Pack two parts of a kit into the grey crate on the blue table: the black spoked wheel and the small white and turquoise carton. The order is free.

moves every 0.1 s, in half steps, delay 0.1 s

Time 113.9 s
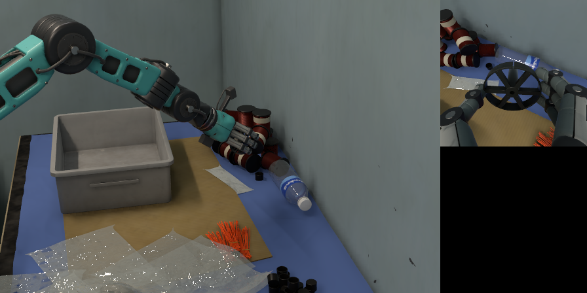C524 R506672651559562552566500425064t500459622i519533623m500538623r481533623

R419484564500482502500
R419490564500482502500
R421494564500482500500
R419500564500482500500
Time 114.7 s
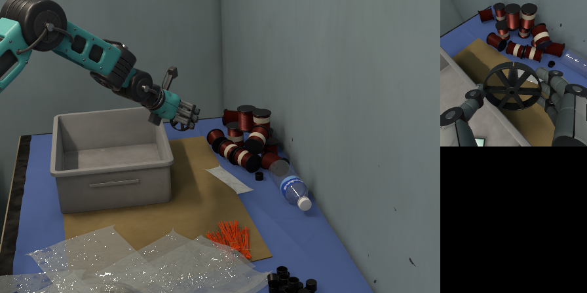C524 R469669680542562566584500446064t500459622i519533623m500538623r481533623

R421512564500482500500
R421518562500482500500
R421526562500482500500
R425538561500484500500
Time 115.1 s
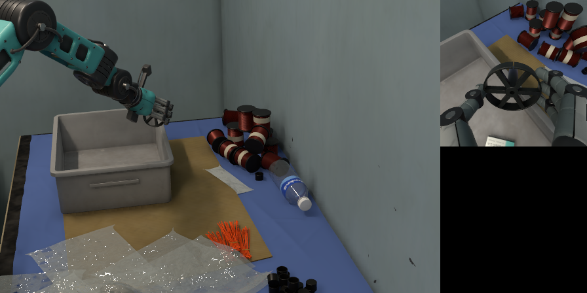C524 R451672694533562571591500458064t500459622i519533623m500538623r481533623

R430552555500484500500
R439566548500486500500
R447576543502486500500
R458580534502488500500
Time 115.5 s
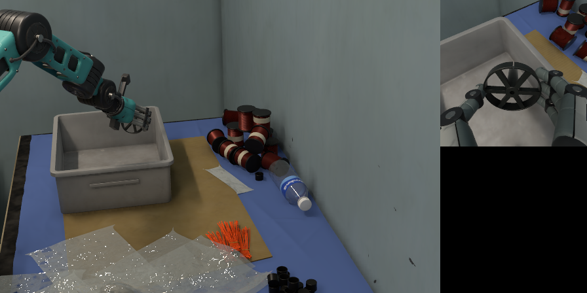C524 R435683707525563574595499469064t500459622i519533623m500538623r481533623

R471582523500492500500
R480574514500494500500
R487564509
R493548507500498500500
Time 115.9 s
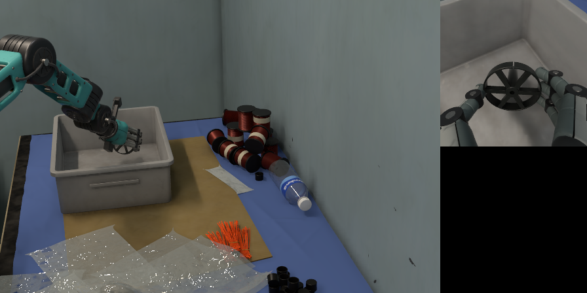C524 R428701712519563576597500475064t500459622i519533623m500538623r481533623

R496536504500498500500
R498520502
R500506500
hold
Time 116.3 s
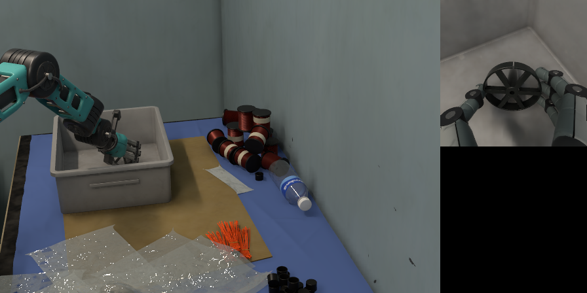C524 R427709713518562576597500477064t500459622i519533623m500538623r481533623

hold
Rt500511500i500494500m500491500r500495500
Rt500504500i500498500m500497500r500498500
Rt500499500i500501500m500501500r500501500
hold
Rt500499500i500501500m500501500r500501500
Ri500501500m500501500r500501500
Rt500497500i500503500m500503500r500503500
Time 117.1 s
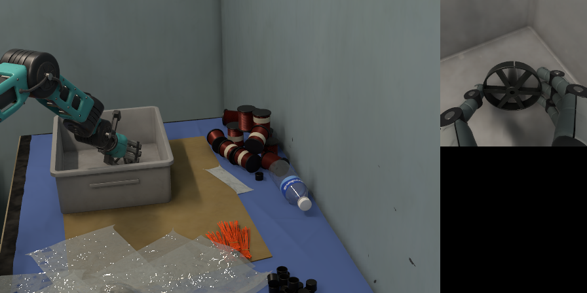C524 R427709713518562576597500477068t500457622i519535623m500539623r481534623

Rt500493500i500509500m500506500r500509500
Rt500491500i500513500m500509500r500513500
Rt500494500m500507500r500511500
Rt500498500
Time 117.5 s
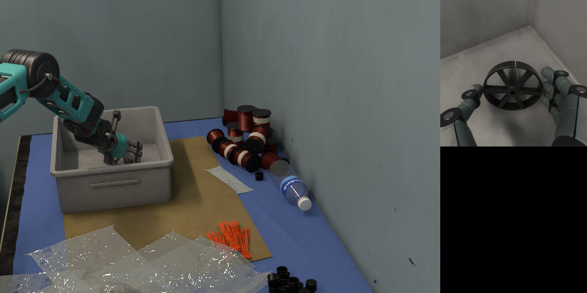C524 R427709713518562576597500477078t500452622i519543623m500545623r481542623

hold
hold
hold
R500496500
R500474500
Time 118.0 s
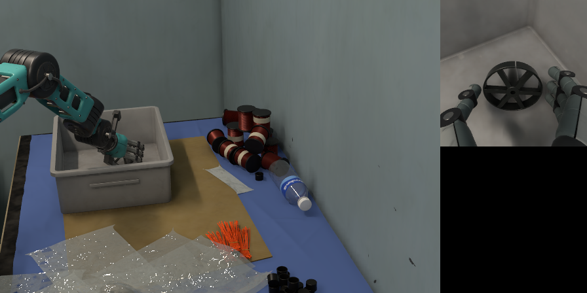C524 R427709713518562576597500477084t500450622i519549623m500549623r481548623

R500450500
R500430498
R498416496
R495408491
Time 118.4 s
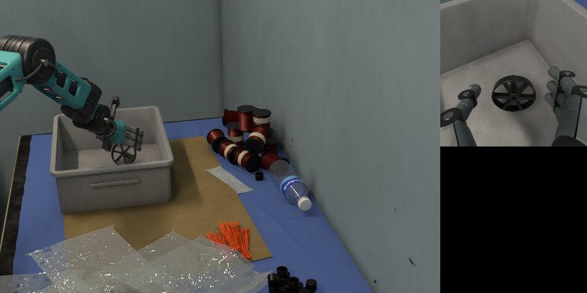C524 R427696713519562576597500477084t500450622i519549623m500549623r481548623

R492408485
R490412479
R490418477
R492428481
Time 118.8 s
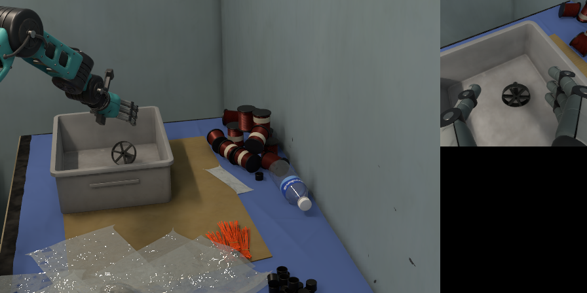C524 R425677709519562576597500477084t500450622i519549623m500549623r481548623

R494444483
R497468492
R498490498
hold
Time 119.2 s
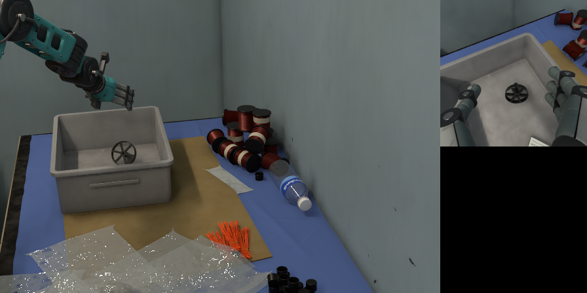C524 R424666706518562576597500477084t500450622i519549623m500549623r481548623

hold
hold
R500500500
hold
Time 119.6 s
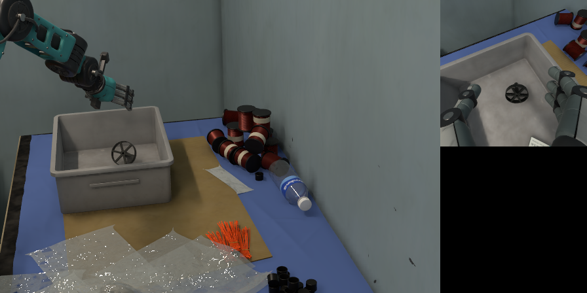C524 R424666706518562576597500477084t500450622i519549623m500549623r481548623

hold
hold
hold
hold
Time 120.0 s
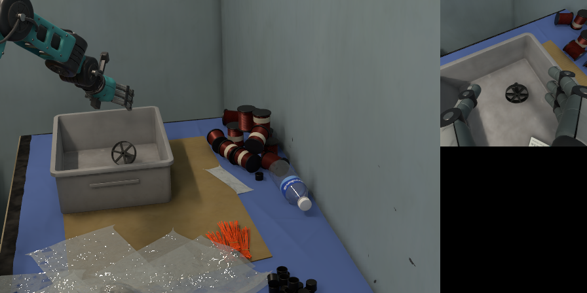C524 R424666706518562576597500477084t500450622i519549623m500549623r481548623

done
